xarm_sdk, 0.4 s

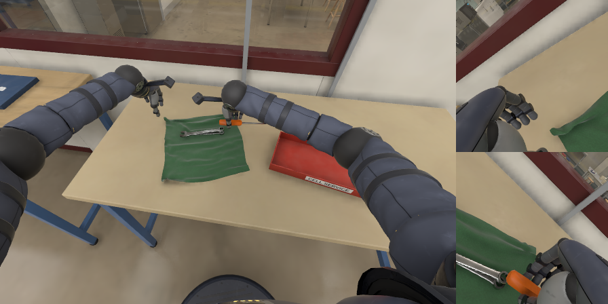R 667 -102 68, 1 0 -100, 99 -15 1, 17, tips 15 26 125, 22 58 126, 4 60 125, -12 60 122, -27 55 109. L 764 151 83, 3 0 -100, -100 8 -3, 42, tips 15 -18 124, 21 -75 126, 4 -75 125, -12 -75 122, -28 -77 109. Base. Camera 125 -12 586, 61 -10 -79, -16 -99 0
right.set_servo_cartesian([667.2, -102.2, 68.0, 179.3, 0.0, 81.3])
right.set_gripper_position(154)
right.move_thumb(14.6, 26.3, 124.7)
right.move_index(21.5, 57.6, 126.0)
right.move_middle(3.9, 59.8, 124.9)
right.move_ring(-12.3, 59.7, 121.8)
right.move_little(-27.5, 54.6, 109.3)
left.set_servo_cartesian([764.0, 150.9, 82.9, -178.0, 0.4, -94.8])
left.set_gripper_position(370)
left.move_thumb(15.0, -18.3, 124.1)
left.move_index(21.0, -75.0, 125.7)
left.move_middle(4.1, -75.1, 125.4)
left.move_ring(-12.1, -75.2, 122.1)
left.move_little(-27.5, -77.5, 109.0)
base.move(0.0, 0.0, 0.0)

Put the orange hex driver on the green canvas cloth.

right.set_servo_cartesian([647.1, -3.8, 65.9, 179.2, 0.1, 86.9])
right.set_gripper_position(23)
right.move_thumb(14.8, 46.1, 119.3)
right.move_index(19.9, 45.9, 122.1)
right.move_middle(4.1, 55.8, 123.1)
right.move_ring(-12.6, 56.7, 120.8)
right.move_little(-27.4, 54.6, 109.3)
left.set_servo_cartesian([764.0, 151.0, 82.7, -178.0, 0.4, -94.8])
left.set_gripper_position(369)
left.move_thumb(15.2, -18.0, 124.1)
left.move_index(21.0, -75.0, 125.6)
left.move_middle(4.1, -75.2, 125.3)
left.move_ring(-12.1, -75.3, 122.0)
left.move_little(-27.5, -77.7, 108.9)
